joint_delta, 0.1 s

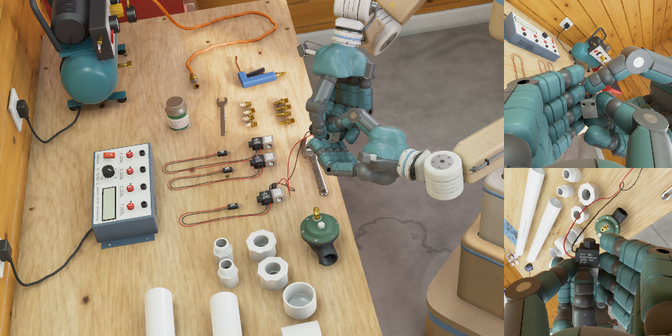R joints 33 29 112 -148 105 24, 619 -279 1197, 55 9 -83, -83 8 -55, 30, tips 0 -29 180, 43 27 183, 14 27 183, -14 27 183, -43 27 183. L joints 62 -9 29 88 -69 52, 635 -259 1188, -3 -99 -12, -59 -8 80, 13, tips 0 24 179, 43 -15 183, 14 -15 183, -14 -15 183, -43 -15 183. Torso joints 689. Camera 1689 514 2359, -52 -51 -69, -61 78 -11

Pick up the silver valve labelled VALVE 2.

R500500499500500500505t500497500i500501500m500502500r500502500l500501500 L500500500501499500487t500476490i500512495m500513495r500513495l500512495
